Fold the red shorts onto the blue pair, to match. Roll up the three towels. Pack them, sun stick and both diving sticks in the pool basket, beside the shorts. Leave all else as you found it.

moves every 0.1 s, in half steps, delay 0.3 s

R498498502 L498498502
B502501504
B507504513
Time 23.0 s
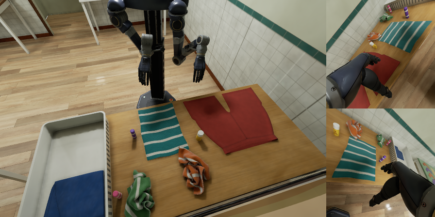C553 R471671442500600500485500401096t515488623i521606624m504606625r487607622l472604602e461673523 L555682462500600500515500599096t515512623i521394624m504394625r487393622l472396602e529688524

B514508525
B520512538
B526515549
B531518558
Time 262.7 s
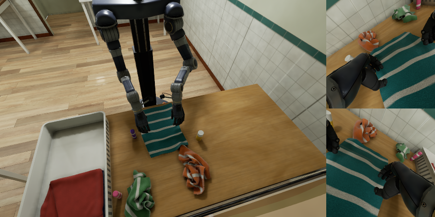C553 R470720374516599504526500403034t515522624i521571625m504571625r488572622l473573610e421686466 L514719386483599496473500596034t515478624i521429626m504429625r488429622l472427609e548676486

B485500500
R499498504 B471499500
B458499500
B449499501
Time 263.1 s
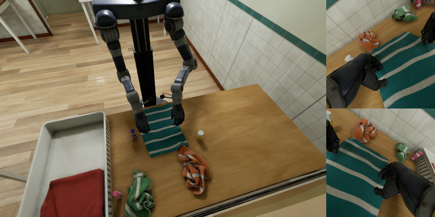C553 R469720374516599505526500403034t515522624i521571625m504571625r488572622l473573610e420686469 L514720387483598496473499596034t515478624i521429626m504429625r488429622l472427609e547676489

B445499501
B447499500
B455500500
L503504493 B467500500
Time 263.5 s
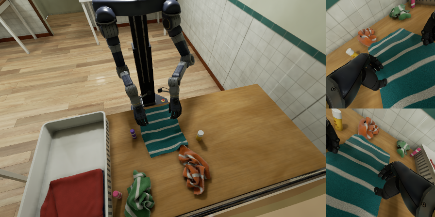C553 R464719394517599504526500403034t515522624i521571625m504571625r488572622l473573610e414686489 L508719407483598495473500596034t515478624i521429626m504429625r488429622l472427609e541676510

B481500500
hold
hold
hold
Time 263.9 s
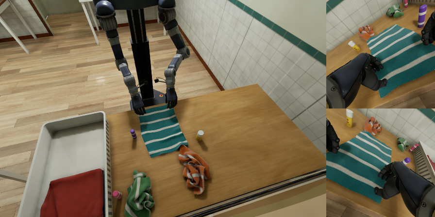C553 R459719412517599504526499403034t515522624i521571625m504571625r488572622l473573610e410686504 L503719424483598495473500596034t515478624i521429626m504429625r488429622l472427609e537676524

hold
hold
hold
hold
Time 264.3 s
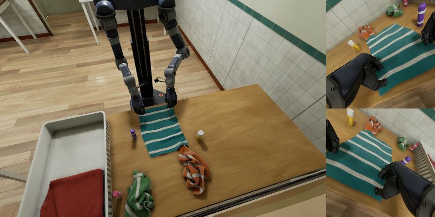C553 R459720411516599505526500403034t515522624i521571625m504571625r488572622l473573610e410686503 L504720423483598496473499596034t515478624i521429626m504429625r488429622l472427609e537676524

hold
hold
hold
R505518503 L499518504
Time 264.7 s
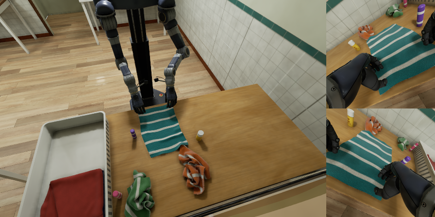C553 R459720412516599504526500403034t515522624i521571625m504571625r488572622l473573610e410686504 L503719424483598496473500596034t515478624i521429626m504429625r488429622l472427609e537676524

R509536502 L497538505
R509540502 L497540503
R504532501 L498532502
R502526502 L500526502
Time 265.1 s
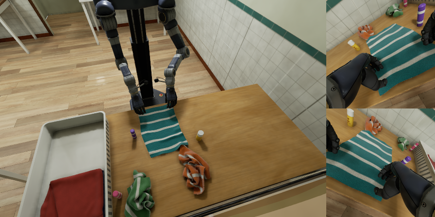C553 R460723412516599504526500403034t515522624i521571625m504571625r488572622l473573610e410686504 L503723424483599496473500596034t515478624i521429626m504429625r488429622l472427609e535677525

R500518502 L498518502
R498508502 L498508502
hold
hold
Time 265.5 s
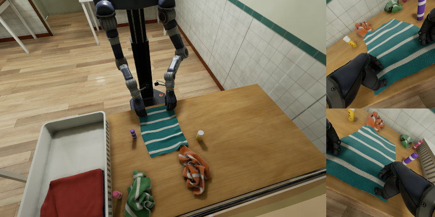C553 R461730411516599504526500403034t515522624i521571625m504571625r488572622l473573610e410686504 L503730424483599496473500596034t515478624i521429626m504429625r488429622l472427609e534678526

L500500502
R500502502 L500502502
R500504502 L498504500
L498506500
Rm501500500 L498506502
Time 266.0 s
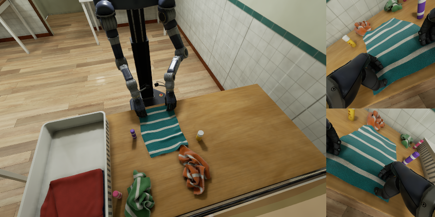C553 R461730411516599504526500403034t515522624i521571625m504571625r488572622l473573610e410686505 L503730424483598496473500596034t515478624i521429626m504429625r488429622l472427609e534678526

R500504502 L498506502t500499500m500499501
Rr500499499 Lr500499500
R500504502 L498506502
Rm500500501
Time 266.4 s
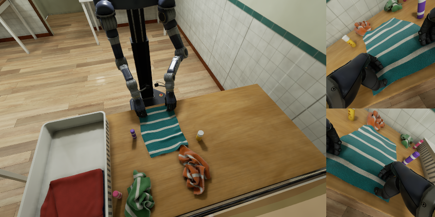C553 R461731412516599504526499403034t515522624i521571625m504571625r488572622l473573610e410686504 L503731424484599495473500596034t515478624i521429626m504430625r488429621l472427609e534678525

Lm500498501
Rm500501501 Lr500498501
Rt500503500i500497500m500497500r500497501l500497500 Lt500496500i500505500m500503501r500503501l500505500
Rt500504500i500496500m500495500r500496501l500496500 Lt500495500i500506500m500504501r500504501
Rt500504500i500496500r500496500 Li500506500m500505500r500505500l500505500
R498506502t500504500i500496500m500496500r500495500l500495500 Lt500496500i500506500m500505500r500506500l500505500
Rt500504500i500496500m500496500r500495500l500495500 Lt500496500i500506500m500505500r500506500l500505500
Ri500496500m500496500r500495500l500494499 Lt500496500i500506500m500505500r500505500l500505500
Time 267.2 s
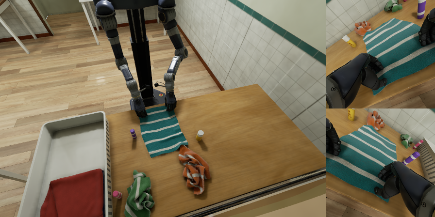C553 R461731411517599504526499403028t515525624i521568625m504567625r488568622l472570610e410686504 L503731424484599495473501596026t515474624i521434626m504432625r488432622l472431609e534678525

Rt500504500i500496500m500496500r500495500l500494499 Lt500496500i500506500m500505500r500505500l500505500
R499506504t500504500i500495500m500496500r500495500l500494500 Lt499496500i500506500m500504500r500505500l500505500
Rt500504500i500495500m500496501r500495500 Lt499495500i500507499m500504500r500505500l501505500
Rt499504500i500495500m500496501r500495500l500495500 Lt499495500i500507499m500504500r500505500l501505500
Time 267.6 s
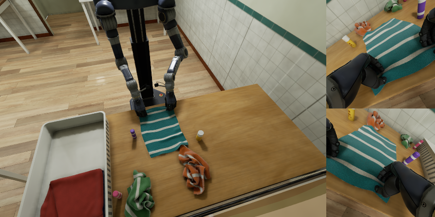C553 R461731411517599504526499403019t515529624i521563625m504562625r488563621l472564609e410686504 L503731424484599495473501596016t516470624i521441626m504438625r488438622l472437609e534678525

Rt499504500i500495500m500496500r500495500l500494500 Lt500494500i500506499m500504500r500505500l500505500
Rt500504500i500495500m500495500r500495500l500494500 Lt500494500i500506499m500504501r500505500l500505500
Rt500505500i500495500m500496500r500495500l501495500 Lt500498499i500506498m500504500r500505500l500505500
R498506502502500500500t500505500i500494500m500496501r500495500l501495500 Lm500505500r500505500l500505500
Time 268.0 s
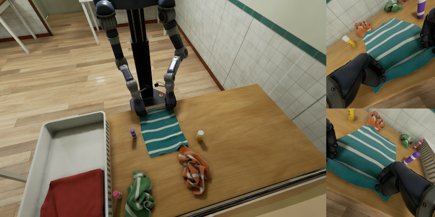C553 R461731411517599503526499403009t515533624i521557625m504558625r488557622l472557609e410686504 L503731424484599495473501596007t515467625i521447626m504443625r488444622l473444609e534678525

Rt500506500i500494499m500496500r500495500 Li500503499m500506500r500505500
R497508505t500502499i500493498m500495500r500495500 L499506504i500501500m500505500
Rt500502499m500494500 Lt499496499m500501499
R497508505t500510497m500498499 Lt501485496i499508497m500502498
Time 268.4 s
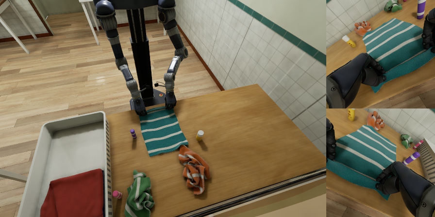C553 R461731411517598504526499404003t515535625i521553626m504553626r488551622l473550610e410686504 L503731424483598495473500596004t516467625i521449626m504448626r488450622l472450609e534678525

Rt501522493i498489496m500497497 Lt502474491i498515494m500505497
Rt503533487i498484493m500494496 Lt503466485i498519491m501508496
Rt504535484i498481491m501493496
R498506502 L498508502i499520491
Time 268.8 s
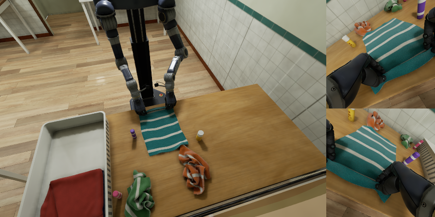C553 R461731411517598504526499404001t515535625i522552626m504550626r488547622l473549609e410686504 L503731424483598495473500596001t516466625i521449626m504450625r488453622l472451609e534678525

Rm501492496 Li499520491m500508496
Ri500480491 L500506502
hold
hold
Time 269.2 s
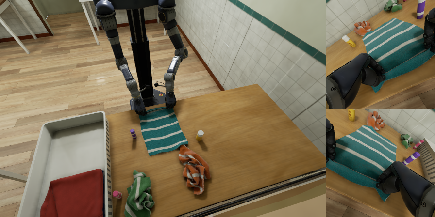C553 R461731411517598504526500403000t515538625i520553626m504551625r488547622l473549609e410686504 L503731424483599495473500596000t515464624i521448626m505451625r488453622l472451609e534678525

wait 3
R498508502
hold
hold
R498506502
hold
hold
R493486506496500499500 L503484505494500499500
R490466508489498496500 L504464509487500497500
R492452508485498495500 L502452510485502495500
R492450512483500496500 L501450512485502495500
R495450513485500495500 L499452513485500495500
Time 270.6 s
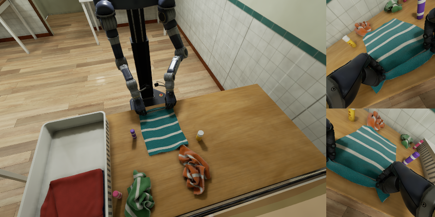C553 R461729412517598502526497404000t515538625i521553626m504550625r488546622l473549609e409687507 L504728424484598492473503596000t515464624i521448626m505450625r488453622l472451609e533679529

R494452511485500497500 L498454511485498495500e491508524
R494454511485500497500 L498454511485500495500
R494456511487500497500 L499456513487500497500
R495472507491502498500 L500472510491500498500
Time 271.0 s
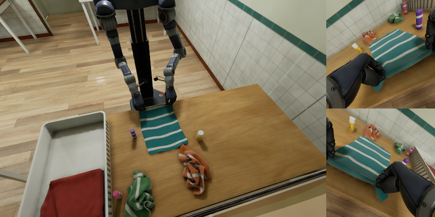C553 R460718414521597490527485405000t516538625i521553626m504550625r488546622l473549609e406687512 L503718426487597480474516595000t516463624i521448626m505450625r488453622l472451609e531682535

R495490503
hold
R496500499500500500500
hold
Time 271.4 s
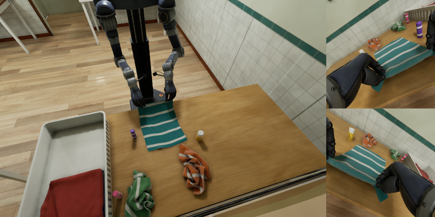C553 R459710415523596482526476406000t516538625i521553626m504550625r488546622l473549609e404688515 L503710427489596472474524594000t516463624i521448626m505450625r488453622l472451609e528683539

hold
hold
hold
R495472507496500499500 L498472509498500498500
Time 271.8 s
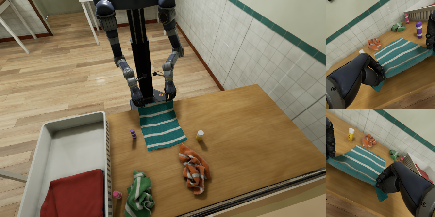C553 R459710415523596482526476406000t516538625i521553626m504550625r488546622l473549609e404688516 L503710427489596472474524594000t516463624i521448626m505450625r488453622l472451609e528683539

R493442514491500498500 L497442515493500497500
R492432518491500498500 L498432519491500498500e502500508
R492432520491500498500 L496434521491500498500e505500503
R494432518491500498500 L496434521493500497500e504500501
R494434518491502498500 L494436522493500497500e504498499
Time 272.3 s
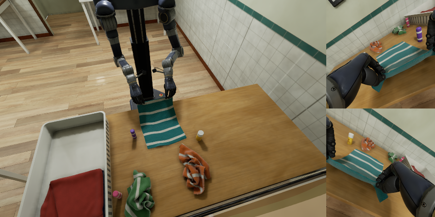C553 R459701418525594478526472408000t516539625i521553626m504550625r488546622l473549609e403688517 L502700429490594468475529592000t516463624i521448626m505450625r488453622l472451609e527683541

R492434520491502498500 L494436522491500498500e506498499
R491434523492500500500 L495436524491500498500
R493434524492500500500 L495434524493500497500
R493434524491500498500 L495434524493500495500
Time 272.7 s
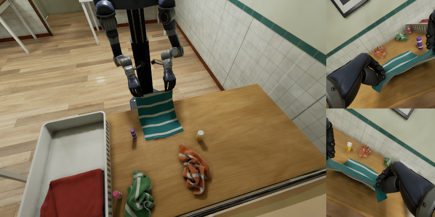C553 R458686422526592471525465410000t516539625i521553626m504551625r488546622l473549609e403688518 L501686434492592462475535590000t516463624i521448626m505450625r488453622l472451609e528683541

R491434524491500498500 L495434526491500496500
R491434524491500498500 L494436528491500498500
R491434526493500497500 L494436528493502497500e524486476
R490436529493500497500 L494436528493502497500e527482472
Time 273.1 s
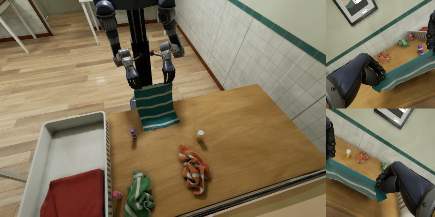C553 R457672427528590465524459412000t516539625i521553626m504551625r488546622l473549609e404688517 L501671439494590456476541588000t516463624i521447626m505450625r488453622l472451609e529683539

R490438531491500498500 L493438532491500498500e520486471
R489440535492500500500 L491442535491500498500e516488472
R488442539492502500500 L490446541493500497500e514486470
R489450541493502497500 L491450543493500497500e512486473
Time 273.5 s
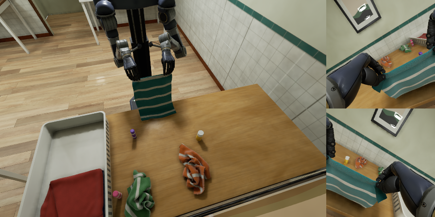C553 R455658433530587460524453415000t516539625i521553626m504551625r488546622l473549609e406688513 L499657445495587451477547585000t516463624i521447626m505450625r488453622l472451609e534680534

R489470527496500499500 L494470528
L496490509
hold
L500500500
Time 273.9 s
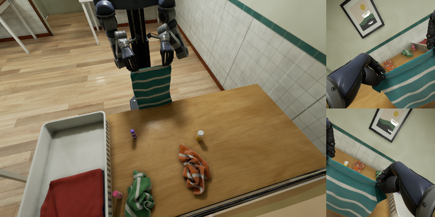C553 R454648440531584456523448417000t516539625i521553626m504551625r488546622l473549609e408687511 L498647452497585447477551583000t516463624i522447626m505450625r488453622l472451609e536678529

hold
hold
hold
hold
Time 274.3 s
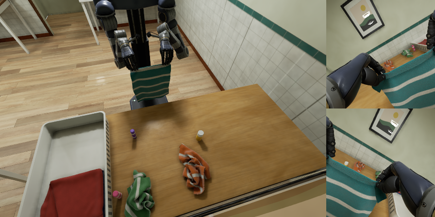C553 R454648440530584456523449417000t516539625i521553626m504551625r488546622l473549609e408687510 L497647452496585447477551583000t516463624i522447626m505450625r488453622l472451609e536678528

hold
hold
hold
hold
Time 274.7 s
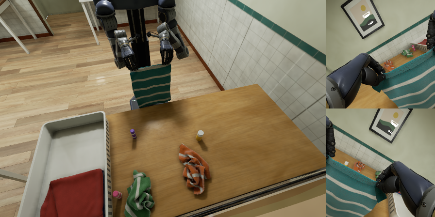C553 R454648440530584456523449417000t516539625i521553626m504551625r488546622l473549609e408687510 L497647452496585447477551583000t516463624i522447626m505450625r488453622l472451609e536677528

hold
hold
hold
hold
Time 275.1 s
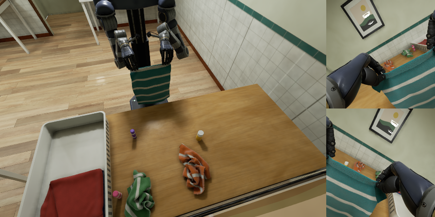C553 R454648440530584456523449417000t516539625i521553626m504551625r488546622l473549609e408687510 L497647452496585447477551583000t516463624i522447626m505450625r488453622l472451609e536677528

hold
hold
R498532500 L502536500m500509495
R498564498 L502570500e436548612
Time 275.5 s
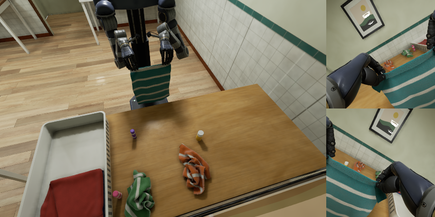C553 R454648440530584456523449417000t516539625i521553626m504551625r488546622l473549609e408687510 L497647452496585447477551583000t516463624i522447626m505450625r488453622l472451609e536677528

R498568498 L498568500e430538609
R495558497 L497554497498500498500e471512576
R498558492 L500556492e529488551
R502566489 L504568489e560476540
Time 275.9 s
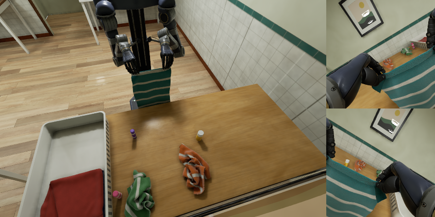C553 R454658440530585456523449417000t516539625i521553626m504551625r488546622l473549609e399688523 L498658452497585447477551583000t516463624i522447626m504450625r488453622l472451609e525684546

R501572487500502500500 L504576489e557474535
R501574487 L504576491e541478530
R499572488 L502576491e529484522
R499570486 L502574489e518490517
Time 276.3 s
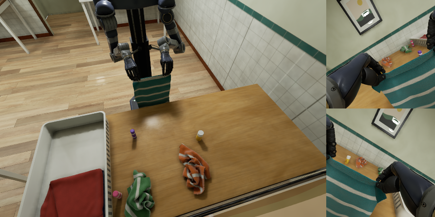C553 R454672438530585456523449417000t516539625i521553626m504551625r488546622l473549609e392686533 L498672449497584446477552582000t516463624i522447626m504450625r488453622l472451609e534681555

R500570482498502500500 L505574485e507496513
R503572477 L507574478500500500500
R506572472498500500500 L509574474
R506568464498500498500 L509570467
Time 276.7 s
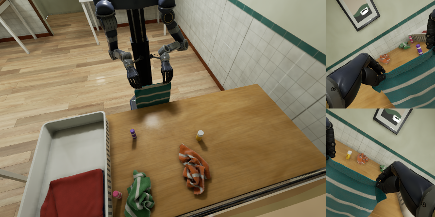C553 R455688434530584455522448417000t516539625i521553626m504551625r488546622l473549609e390685538 L499688446497584446477552582000t516463624i522447626m504450625r488453622l472451609e538678559

R508566459 L512566461498500498500
R509560455 L513562456
R510554451498500500500 L515558454
R511550446496500499500 L516552450498500498500
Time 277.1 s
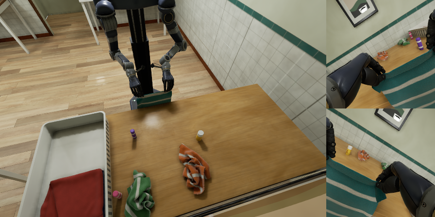C553 R458703427531584455522447418000t516539625i521553626m504551625r488546622l473549609e392686535 L501703439497584445477553582000t516463624i522447626m504450625r488453622l472451609e533681558

R510544445496502499500 L515546448496500499500
R509534447496502499500 L514538452496500499500e452514467
R510526451 L513532458e490504461
R510522451496500501500 L515526454498500498500e516496451
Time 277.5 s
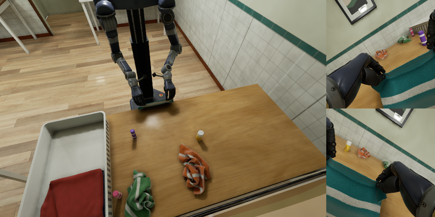C553 R461714415531583453522446419000t516539625i521553626m504551625r488546622l473549609e397688527 L504714427498583444478554581000t516463624i522447626m504450625r488453622l472451609e521686553

R512518442496500499500 L518522443496500499500e527490437
R514516432496502499500 L520516434494500499500e527486429
R514512425494502499500 L522512430494500499500e523482425
R513506438 L517506439496500499500
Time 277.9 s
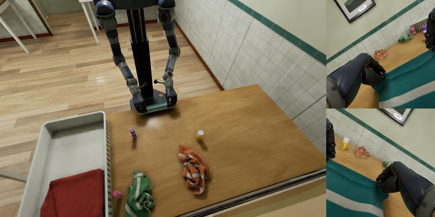C553 R464719404532581451522443420000t516539625i521553626m504551625r488546622l473549609e403688517 L508720416498582442478556580000t516463624i522447626m504450625r488453622l472451609e523685542

R505502468 L510500469
R498498492 L503498495
hold
hold
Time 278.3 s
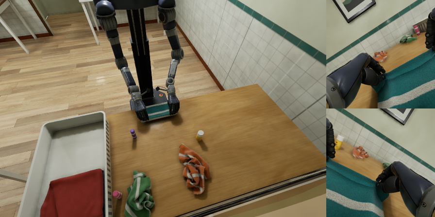C553 R467722391532580449521441422000t516539625i521553626m503551625r488546622l473549609e409686507 L511722403499580440479559578000t516462624i522447626m504450625r488453622l472451609e526682529

hold
hold
B505500500
B516500500
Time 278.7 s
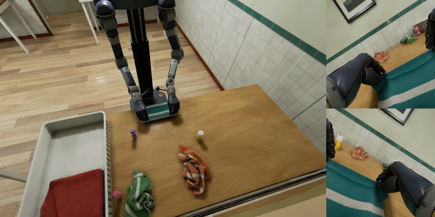C553 R467721392532580449521441422000t516539625i521553626m503551625r488546622l473549609e409686507 L511721404499580439479559578000t516462624i522447626m504450625r488453622l472451609e526682529

B527500501
R498506492500500500500 B537500501
B544500501
B548501501
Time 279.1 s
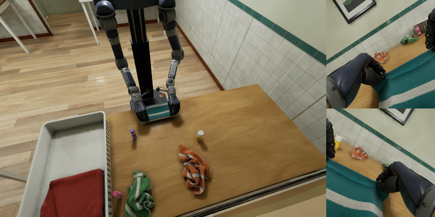C553 R469720386532579448521441422000t516539625i521553626m503551625r488546622l473549609e411686500 L512721398499579439479559578000t516462624i522447626m504450625r488453622l472451609e528682523

B549501501
B546500501
R497496503 B540500501
B532500501
